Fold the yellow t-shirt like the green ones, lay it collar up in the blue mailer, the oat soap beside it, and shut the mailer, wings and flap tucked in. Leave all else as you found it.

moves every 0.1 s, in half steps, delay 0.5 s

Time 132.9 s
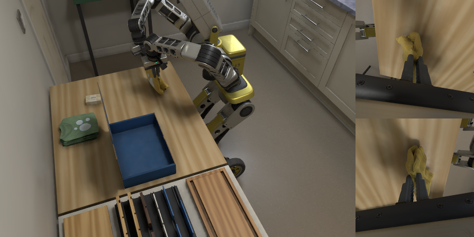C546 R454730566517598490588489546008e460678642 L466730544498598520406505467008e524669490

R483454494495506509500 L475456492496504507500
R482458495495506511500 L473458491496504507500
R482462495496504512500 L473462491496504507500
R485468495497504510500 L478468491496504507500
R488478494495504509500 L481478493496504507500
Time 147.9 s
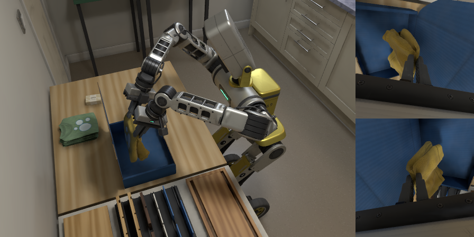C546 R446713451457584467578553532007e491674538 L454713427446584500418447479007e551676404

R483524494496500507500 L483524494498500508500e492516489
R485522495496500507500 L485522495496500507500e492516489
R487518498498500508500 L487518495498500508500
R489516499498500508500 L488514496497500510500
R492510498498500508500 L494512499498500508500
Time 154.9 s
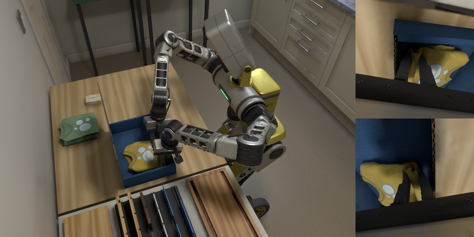C546 R467760459487596477591521536020e482684540 L475760435476596510405479475020e549691393

R502458501502500496500 L500460500
R503452499502500496504 L502452501501500498504e506480510
R502448501 L504448502502500496500
R504446502501500498503 L504446502502500496503
R504456502500500496500 L504456500
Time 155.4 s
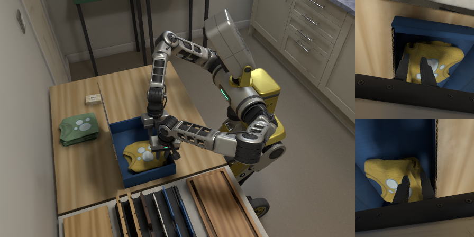C546 R467751459493598479592515537023e482684540 L475751435482598512404485475023e548690394

R502470501 L502468501501500498500
R502484501 L502484501
hold
hold
hold
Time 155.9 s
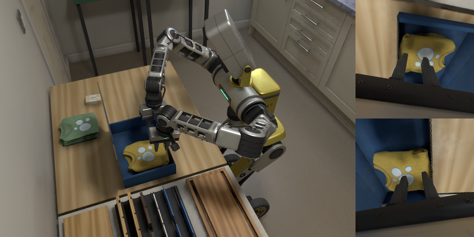C546 R468739459495598480592512537030e484681541 L476739435483598513404487475030e550685396

R493500510504488506505 L501500498498502499500
R486498524506476510510 L502498496497504501500
R476494544505472512500 L502496496497504501500
R467492560505472512505 L505494494499504502503
R459490576505472512500 L508490493499506502500
R452490586505470512505 L509488491497506501500
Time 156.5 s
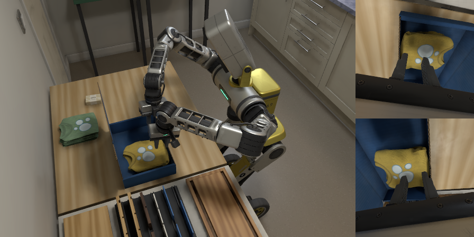C546 R468737459495598480592512538034e484680541 L476737435484598513404488475030e550685397

R448490595505472512500 L510488489497504501500
R446490598505472512505 L513486488499504502500
R447490596505472512500 L513484487499506502500
R447492592505472512505 L514484485497506501500
R449494584507472513500e509514558 L517484484497504501500
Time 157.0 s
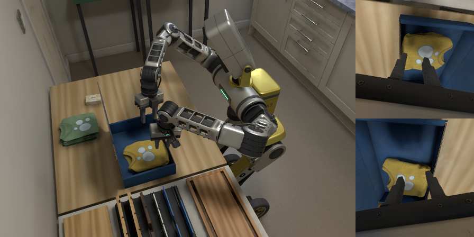C546 R459735475489598483576519562050e482680557 L478735434484598512403486479033e552684396

R452496572507472513500e510512547 L517482484497504501503
R455500562508476511500 L517480484497506501500
R451506558510478507504 L514482485499506502500
R446512553510480507500 L517482484499504502500
R439518550510480507500 L517480484497504501500
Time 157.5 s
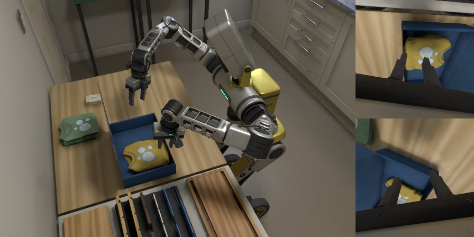C546 R444732501483597483555523580060e482685577 L481731430483598511402485484033e556685394

R434522547510480507500 L517480484497506501500
R430524545508480506503 L515482483497506501500
R427526542508480506500 L515484483499504502500
R426528541510480507500 L514484485499504502503
R428530535509480509500 L513486487497506501500
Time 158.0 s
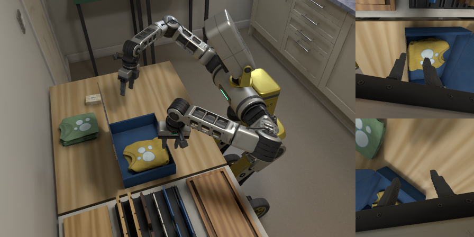C546 R430734517478597487533520592064e482690584 L486725426482598510402483489036e561685392

R432528533509480509504 L513486488497504501500
R435526530510480507500 L512486490497504501500
R441524524510478507500 L510488489497506501500
R449522521509478509500 L509490491499506502500
R458518517509480509504 L508492493499504502500
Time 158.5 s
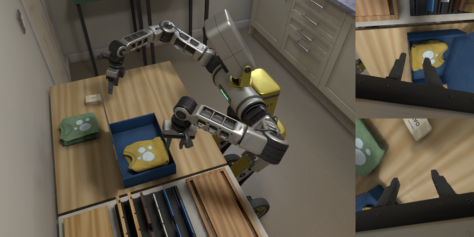C546 R408742530474596490512513598067e477697582 L491720421481598509402481495039e566686390

R470512511510480507500 L504494496497504501500e508494502
R479508505508482506500 L501496498497504501500
R490504502504488504500 L500498500499504502500
R497500501
L501502498500500500500
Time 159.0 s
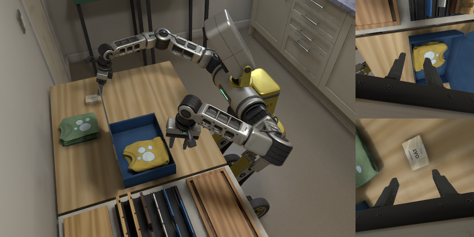C546 R393748537469595493491504600075e473703575 L493717419480598508402480500039e568687389

hold
hold
hold
L492504507496502498504
L484512514495504497508
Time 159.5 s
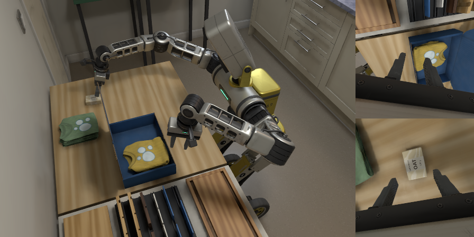C546 R390749537467594494482500598075e472704574 L494717418479597508402479503039e569686390

L469520525495504497500
L457528532495506497503
L446536540494506495500
L439540545494504495503
L437544549495504497500
L437548549495506497504
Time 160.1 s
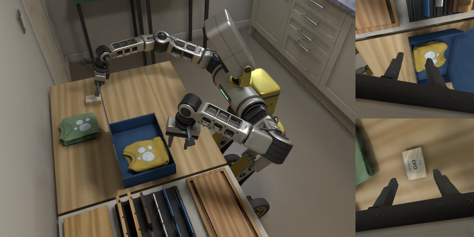C546 R390749537466594494482500598075e472704574 L491719420481598505402481505047e565684392

L440550544495506497500
L443548538495504497503
L453546530495504497500
L462542521495506497500e459508533
L473540513
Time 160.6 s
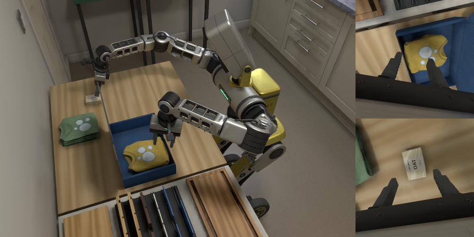C546 R390749537466594494482500598075e472704574 L475729432485599501402485510057e546682401

L480540508
L482540504
L482540504
L487540504
L490538502
